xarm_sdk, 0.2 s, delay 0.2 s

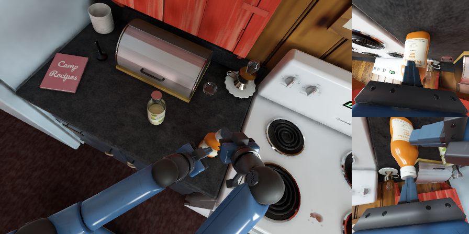R 800 -261 223, 65 37 -67, -49 87 0, 0. L 756 -249 118, 69 -46 -56, 55 83 0, 0. Camera 531 -156 756, 41 10 -90, 44 -89 10
right.set_servo_cartesian([799.6, -261.4, 223.4, 179.9, 48.0, -150.6])
right.set_gripper_position(0)
left.set_servo_cartesian([755.8, -248.6, 117.8, 179.6, 55.7, 146.0])
left.set_gripper_position(0)

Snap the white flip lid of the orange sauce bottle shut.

right.set_servo_cartesian([776.6, -274.0, 248.0, 179.8, 47.9, -150.6])
right.set_gripper_position(362)
left.set_servo_cartesian([712.9, -233.6, 126.5, 179.6, 55.7, 146.0])
left.set_gripper_position(362)
